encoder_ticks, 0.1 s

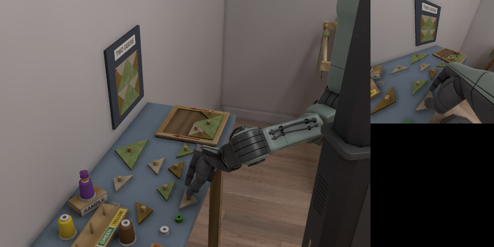R joints -117 -8 108 -44 -99 125, 66 393 901, 4 44 -90, 99 -12 -2, 10, tips 19 36 149, 21 77 151, 8 52 90, -13 49 80. Torso joints 772. Base. Camera -757 566 1603, 84 -16 -52, -19 -98 -1
719,1957,3277,1547,921,3472,10,19,36,149,21,77,151,8,52,90,-13,49,80,772,0,0,2048

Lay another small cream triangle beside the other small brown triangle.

717,1954,3276,1553,932,3474,10,19,36,149,20,78,151,8,52,89,-13,49,79,772,0,0,2048
